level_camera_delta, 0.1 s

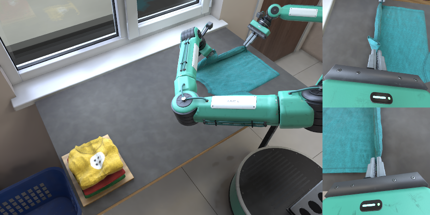R 483 867 1179, -58 72 -39, -64 -10 76, 4. L 255 813 1033, 56 72 41, 52 8 -85, 3. Base. Camera 921, 1 77 64, 100 -2 0

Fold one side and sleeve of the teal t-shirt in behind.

R502503496511487507502 L506509491510507508497 B500500500
